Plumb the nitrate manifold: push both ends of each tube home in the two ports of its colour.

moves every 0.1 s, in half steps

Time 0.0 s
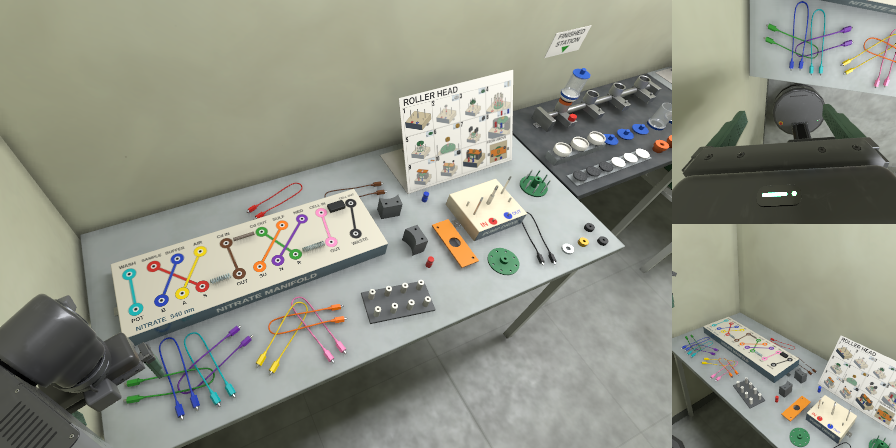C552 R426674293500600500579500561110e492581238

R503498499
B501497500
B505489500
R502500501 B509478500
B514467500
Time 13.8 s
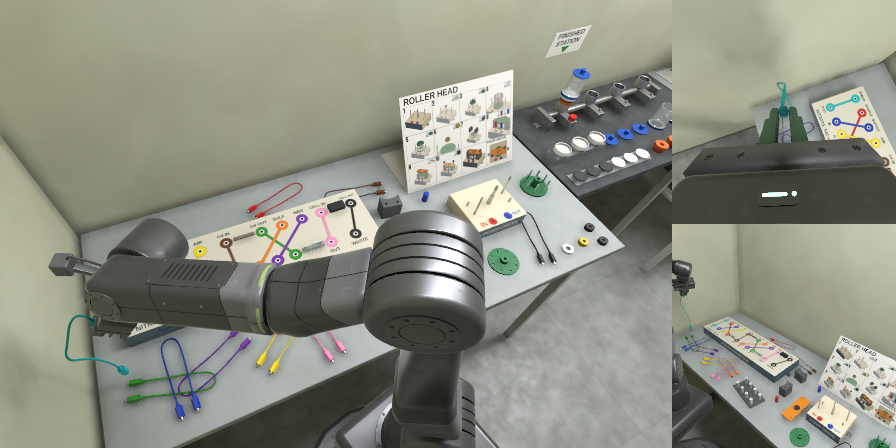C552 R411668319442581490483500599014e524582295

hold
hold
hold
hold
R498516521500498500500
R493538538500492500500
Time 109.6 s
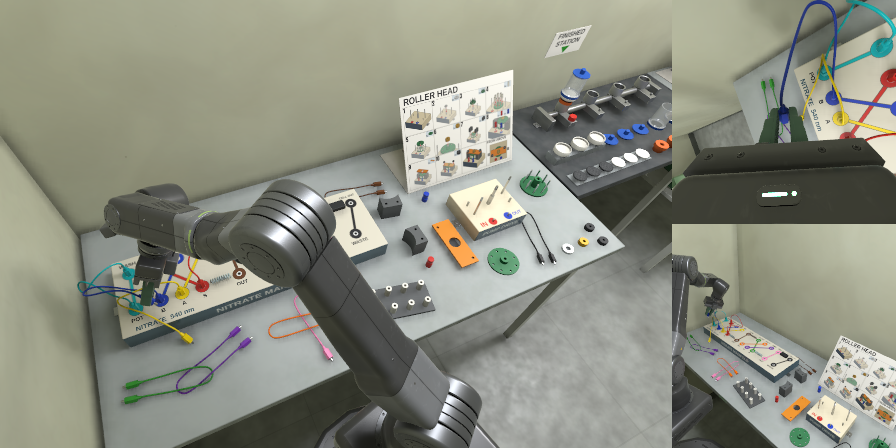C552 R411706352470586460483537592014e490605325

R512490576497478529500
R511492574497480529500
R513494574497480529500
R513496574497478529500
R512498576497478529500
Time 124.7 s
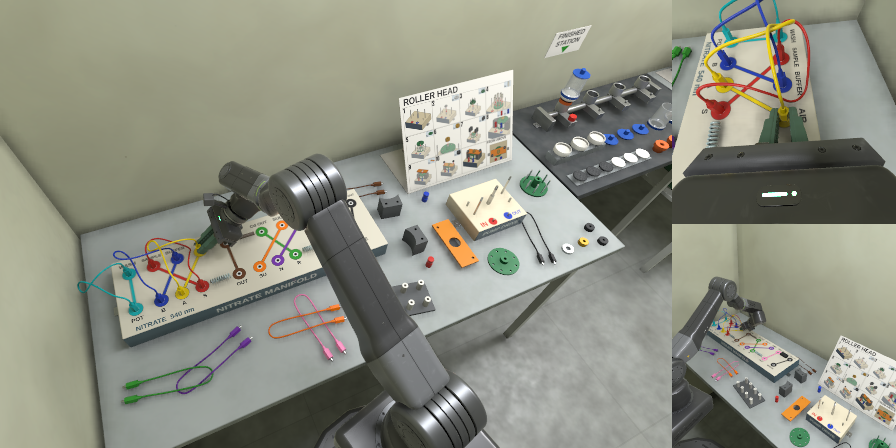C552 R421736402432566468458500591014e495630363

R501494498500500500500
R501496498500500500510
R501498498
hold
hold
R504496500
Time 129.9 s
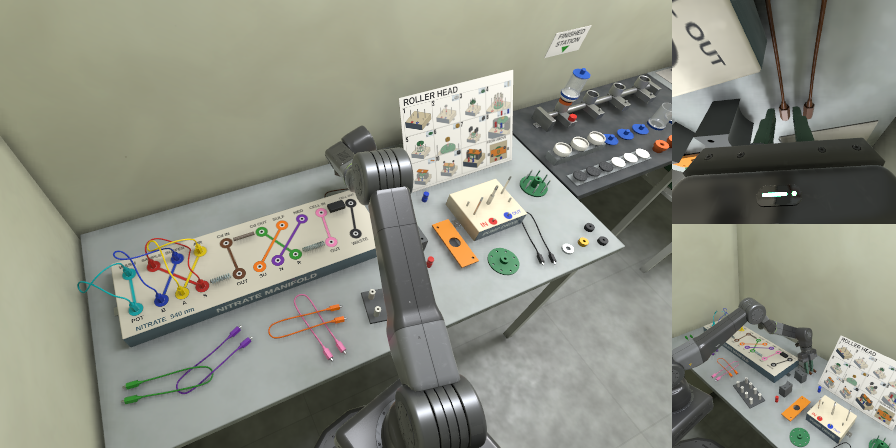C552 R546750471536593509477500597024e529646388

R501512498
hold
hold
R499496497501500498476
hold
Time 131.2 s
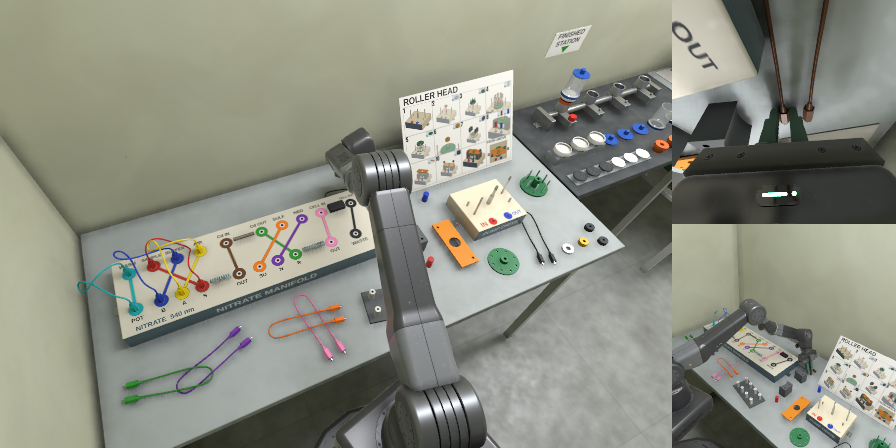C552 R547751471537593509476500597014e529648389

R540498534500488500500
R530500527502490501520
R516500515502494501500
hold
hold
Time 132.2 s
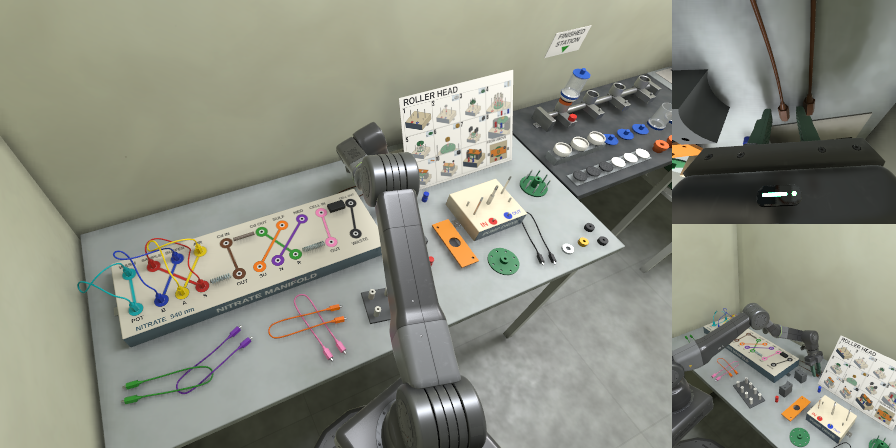C552 R555750478537592513468500595034e533651391

R491464494508500480500
R490470492509500473500
R486476492509500471500
R485476494511500472500
R488480493510500476500
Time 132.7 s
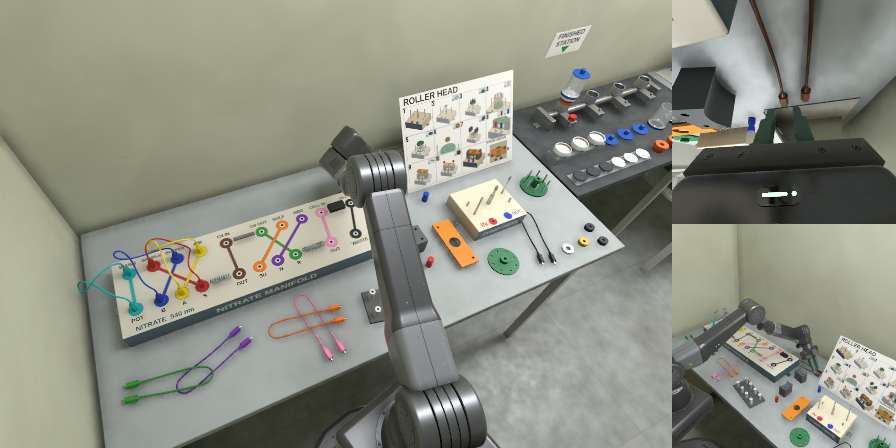C552 R552743477557580519468500595024e526648388

R490486494507500483500
R495492496504500491500
hold
hold
R499498497
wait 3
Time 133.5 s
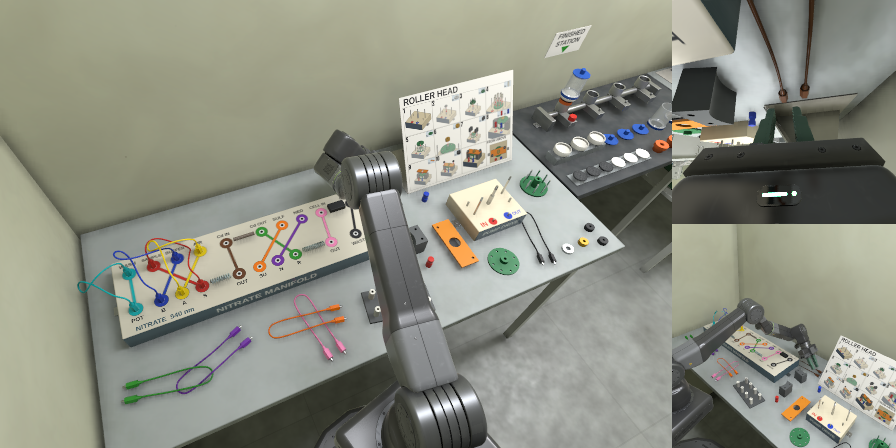C552 R550741477563574522468500595024e524648388

R514512502500498500500
R526526506501498498500
R526534506
R516534504501498498500
R509526499
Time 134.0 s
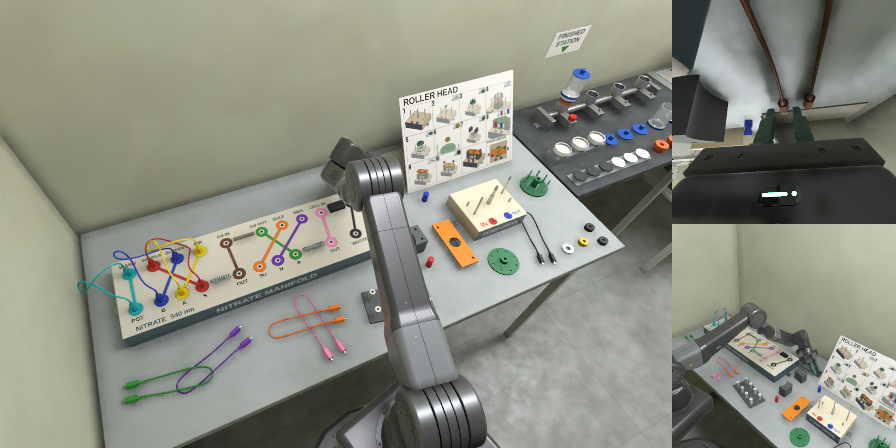C552 R555749478564573523466500594024e526653390

R503518497
R499508497
R499502497
hold
R501498498500500500476
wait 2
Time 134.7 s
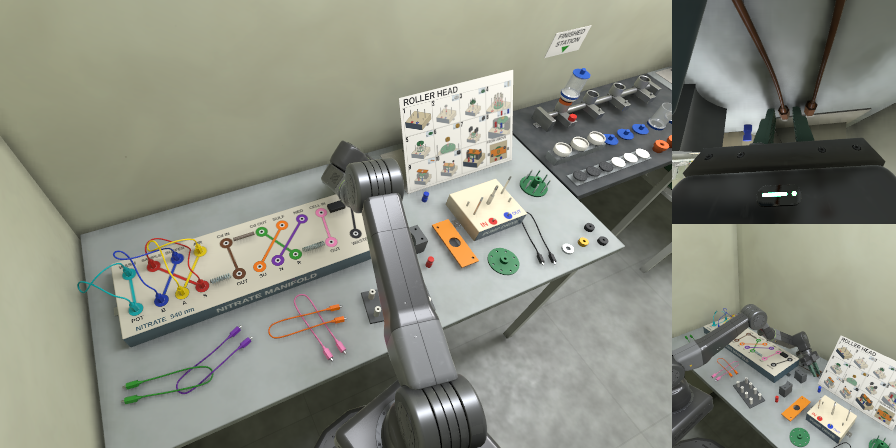C552 R555751479564573523466500594023e526655391

hold
hold
hold
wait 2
R497466497504502501500
R495430496505502504500
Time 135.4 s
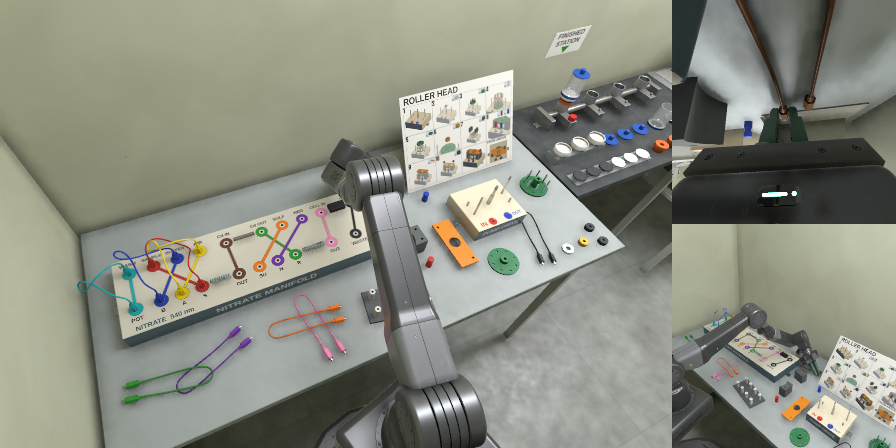C552 R555749479564573523467499594014e526653390

R493404495506504511500
R493398497508508518500
R491392496510510523500
R489392496512510524500
R489392496511508526500
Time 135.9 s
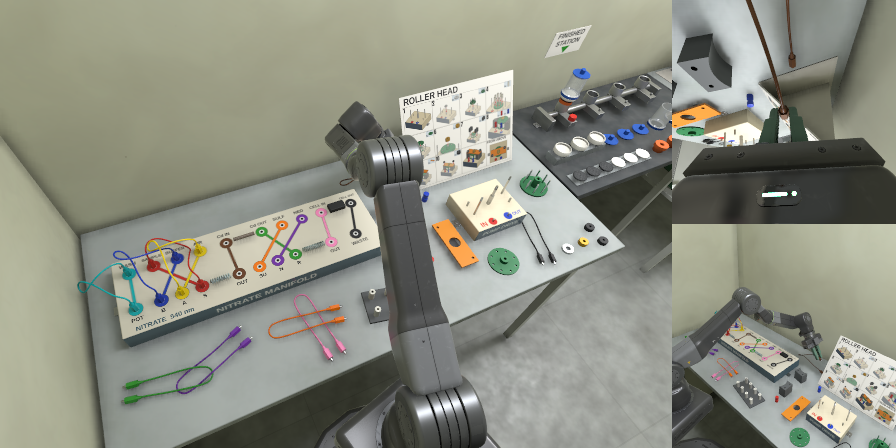C552 R553718478551582527475484596014e530632381

R488392497511508526500
R488390497513508527500
R489390496515506528500
R489390496515504528500
R489390496515504528500
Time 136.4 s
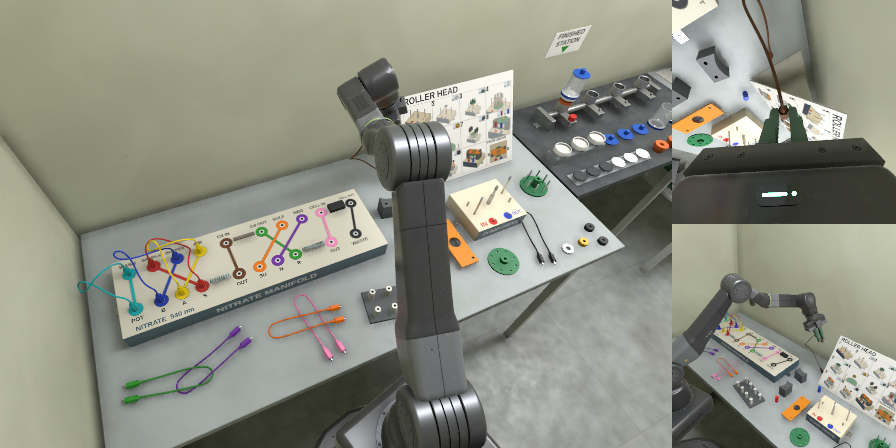C552 R550692478532588535486468594014e535614369

R487392495514504529500
R484392487514502529500
R478398469511498526500
R468410450507496525500
R460432428503494525500
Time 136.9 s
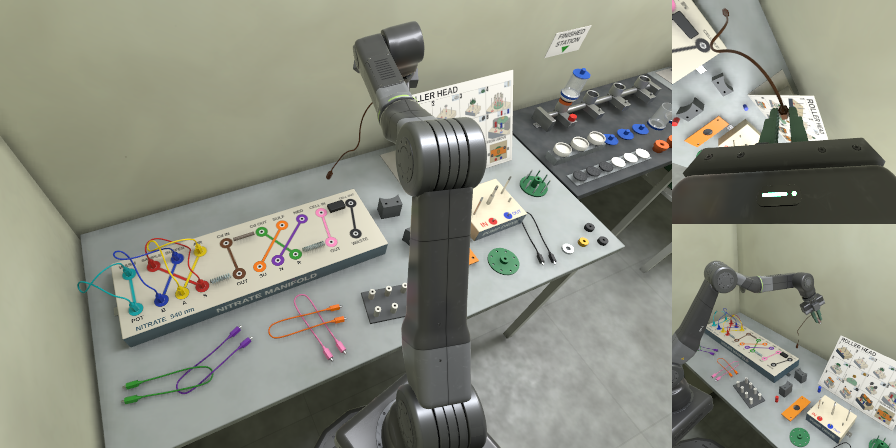C552 R543662470507589545497455589014e540600354

R455456413497492524500
R455476404491492522500
R454492401489492522500
R452498399487492523500
R453500397487492523500
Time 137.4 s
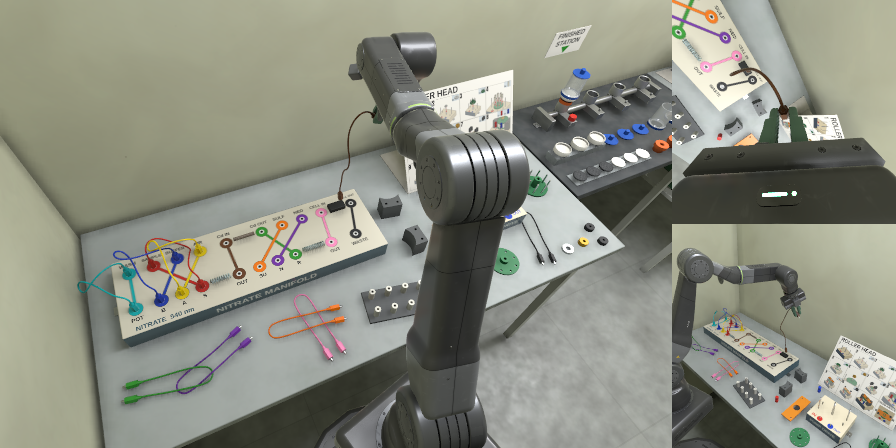C552 R530658445485591538499462592014e543587333

R453500397488492523500
R453500397489492522500
R455498398489490522500
R453500397488490523500
R452500399488492523500
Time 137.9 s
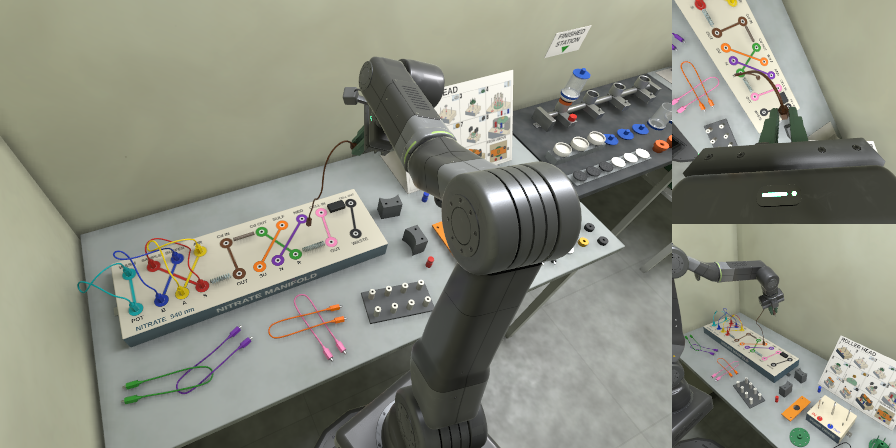C552 R517658417462588528500470595014e546581313

R454500400489492522500
R454500400489490522500
R452500399489490522500
R452500399491490522500
R454500400490490524500
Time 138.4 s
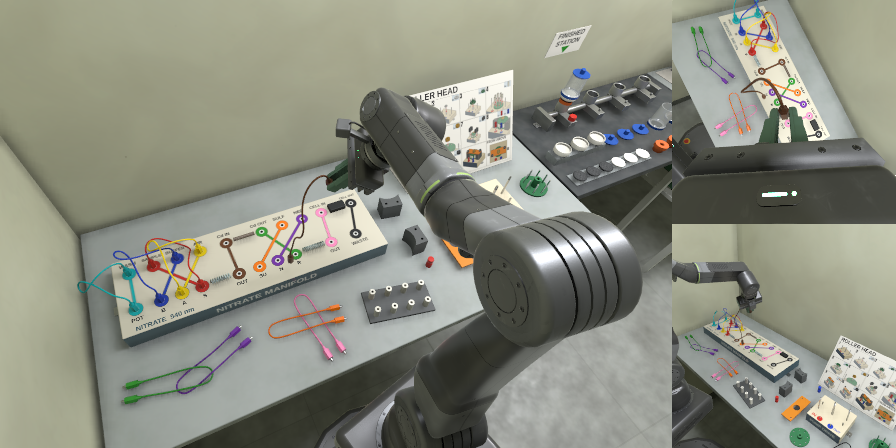C552 R503658390443580517497477597014e551578295

R454500400488490523500
R454502400487490521500
R452504401487488521500
R451510403485488520500
R452530411481486516500
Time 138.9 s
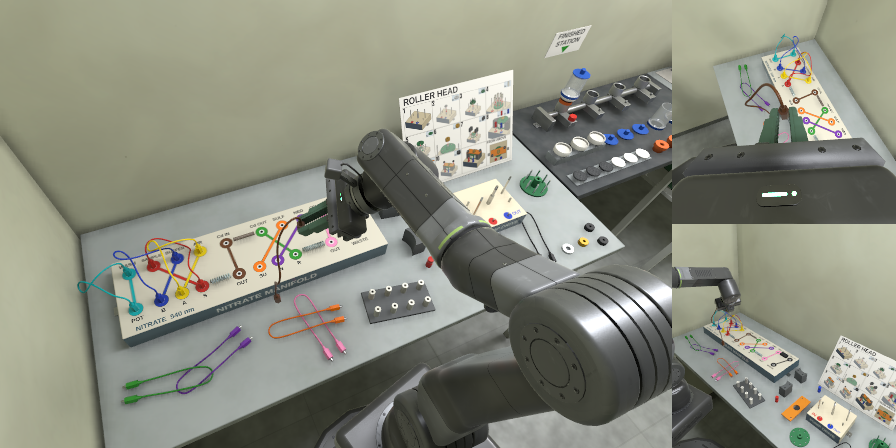C552 R490660364427568502491487599014e556578281

R452552422477484508500
R456576450480488501500
R463594474486492497500
R470602499493496497500
R473602519496498499500
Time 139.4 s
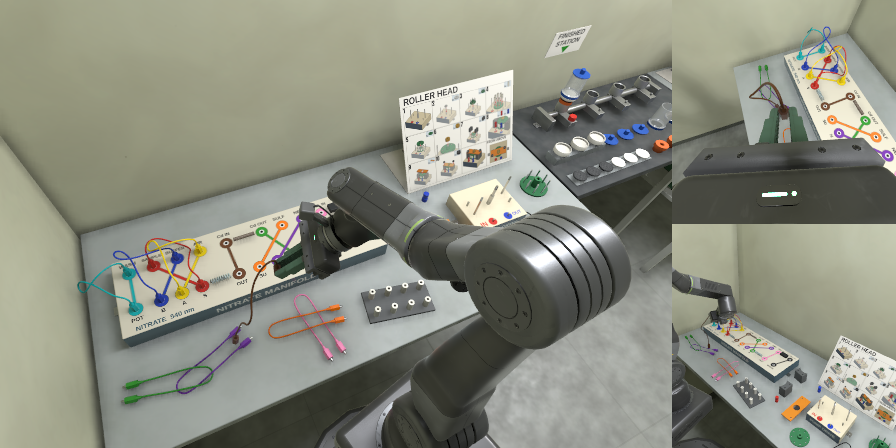C552 R479682355427567487483500599014e549578296

R471598536
R468592547
R465582559
R464572567
R463566571
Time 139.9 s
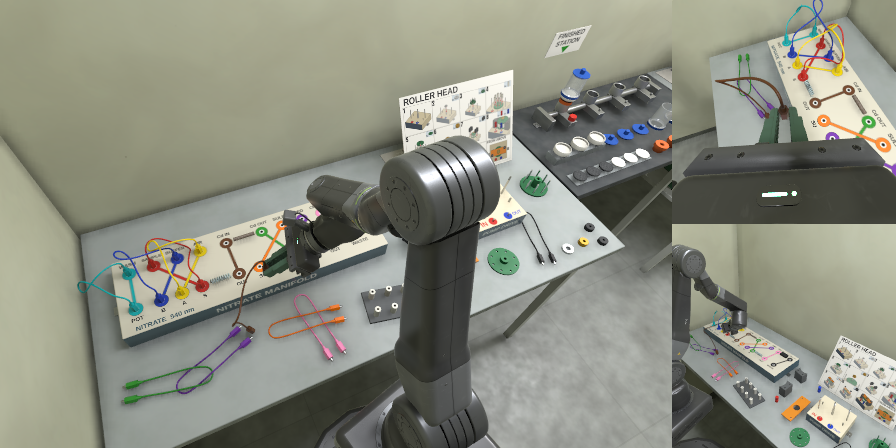C552 R471704369427567487483501599014e532586327

R462566573
R461570569
R462576558
R455578538
R446574517
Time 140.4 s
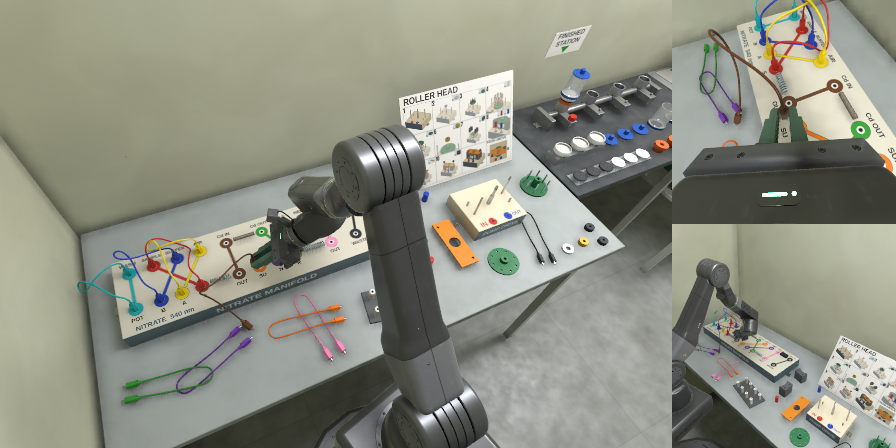C552 R458727386427567487483501599014e519603350

R442548500
R447518493
R469502492
hold
hold
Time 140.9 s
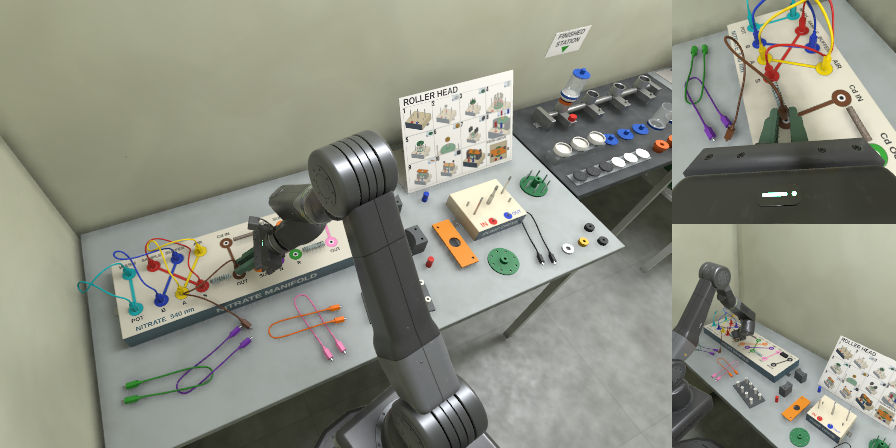C552 R449731386427567487483501599014e511608353

hold
hold
hold
hold
hold
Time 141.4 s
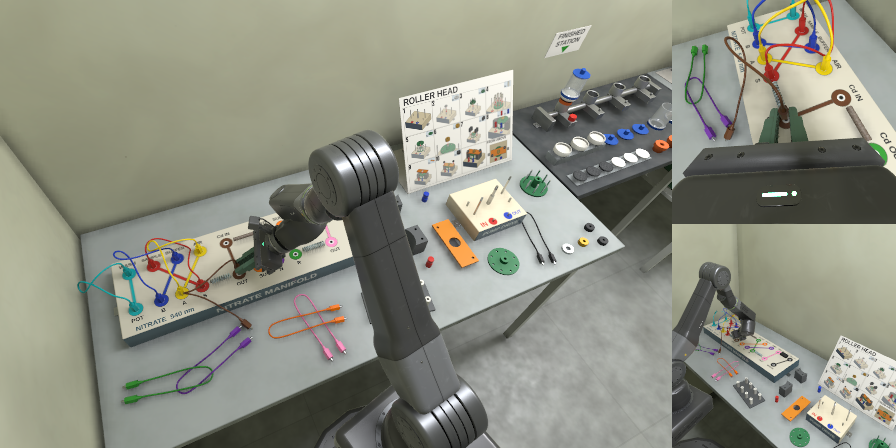C552 R449731386427567487483501599014e511608353

hold
R502498501
hold
hold
R501500498
